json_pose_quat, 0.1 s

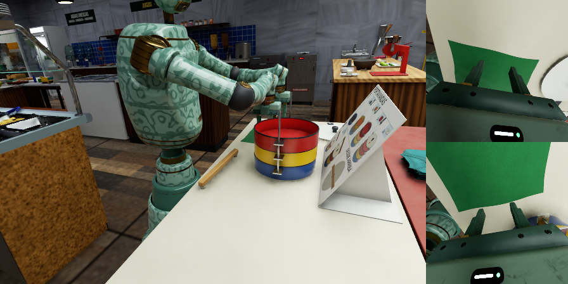R 442 27 70, 1 0 -100, 95 -30 1, 55. L 507 236 71, 0 0 -100, 95 -30 0, 55. Base. Camera 389 -1020 446, -17 91 -38, 99 15 -7
{"right": {"position": [0.442, 0.027, 0.070], "rotation": [0.003, 0.807, 0.591, 0.001], "gripper": 0.055}, "left": {"position": [0.507, 0.236, 0.071], "rotation": [0.001, -0.806, -0.592, -0.002], "gripper": 0.055}, "base": [0.000, 0.000, 0.000]}

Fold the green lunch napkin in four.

{"right": {"position": [0.444, 0.028, 0.039], "rotation": [0.002, 0.806, 0.592, 0.002]}, "left": {"position": [0.507, 0.237, 0.039], "rotation": [0.000, -0.806, -0.592, -0.002]}}
